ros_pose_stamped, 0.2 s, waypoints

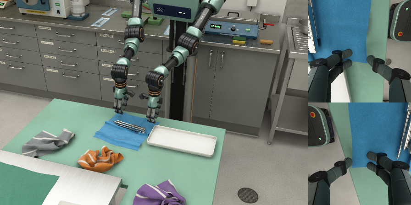R 598 -91 882, 0 0 -100, 100 -2 0, 27, tips 0 -23 145, 12 21 147, -12 21 147. L 601 101 883, 0 0 -100, -100 2 0, 27, tips 0 22 145, 12 -22 147, -12 -22 147. Base. Camera 1869 644 1884, -77 -33 -55, -40 92 1
right_pose: {position: {x: 0.5976, y: -0.0915, z: 0.8819}, orientation: {x: -0.715, y: -0.700, z: 0.001, w: 0.001}}
right_gripper: {position: 0.0269}
right_thumb: {thumb_x: 0.0000, thumb_y: -0.0226, thumb_z: 0.1454}
right_index: {index_x: 0.0115, index_y: 0.0214, index_z: 0.1468}
right_middle: {middle_x: -0.0115, middle_y: 0.0214, middle_z: 0.1469}
left_pose: {position: {x: 0.6014, y: 0.1013, z: 0.8831}, orientation: {x: -0.701, y: 0.713, z: 0.000, w: 0.000}}
left_gripper: {position: 0.0270}
left_thumb: {thumb_x: 0.0000, thumb_y: 0.0223, thumb_z: 0.1455}
left_index: {index_x: 0.0115, index_y: -0.0218, index_z: 0.1470}
left_middle: {middle_x: -0.0115, middle_y: -0.0219, middle_z: 0.1471}
base: {forward: 0.0000, left: 0.0000, turn_left: 0.000}

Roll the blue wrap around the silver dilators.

right_pose: {position: {x: 0.5976, y: -0.0915, z: 0.8819}, orientation: {x: -0.715, y: -0.700, z: 0.002, w: 0.001}}
right_gripper: {position: 0.0272}
right_thumb: {thumb_x: 0.0000, thumb_y: -0.0229, thumb_z: 0.1455}
right_index: {index_x: 0.0115, index_y: 0.0219, index_z: 0.1472}
right_middle: {middle_x: -0.0115, middle_y: 0.0215, middle_z: 0.1470}
left_pose: {position: {x: 0.6016, y: 0.1013, z: 0.8823}, orientation: {x: -0.699, y: 0.715, z: 0.000, w: -0.001}}
left_thumb: {thumb_x: 0.0000, thumb_y: 0.0226, thumb_z: 0.1456}
left_index: {index_x: 0.0115, index_y: -0.0217, index_z: 0.1471}
left_middle: {middle_x: -0.0115, middle_y: -0.0217, middle_z: 0.1472}
base: {forward: 0.0001, left: 0.0000, turn_left: 0.000}
